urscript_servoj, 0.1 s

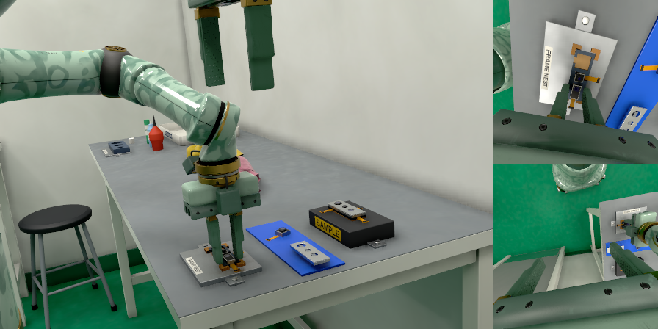R joints 136 33 -96 111 -95 113 -140, 408 -113 313, 0 0 -100, 0 100 0, 110. L joints 98 30 -106 106 108 -88 10, 459 108 26, 0 0 -100, 100 -6 0, 23. Torso joints 261. Camera 203 -592 344, 39 89 -23, 90 -42 -10
servoj([2.3723, 0.5746, -1.6805, 1.9305, -1.6563, 1.9636, -2.4466]) # right
rq_move(0) # right
servoj([1.7130, 0.5189, -1.8509, 1.8531, 1.8910, -1.5353, 0.1796]) # left
rq_move(202) # left
set_torso([0.261])

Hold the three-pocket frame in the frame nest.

servoj([2.3725, 0.5743, -1.6806, 1.9297, -1.6562, 1.9640, -2.4473]) # right
servoj([1.7101, 0.5192, -1.8516, 1.8515, 1.8903, -1.5338, 0.1777]) # left
rq_move(190) # left
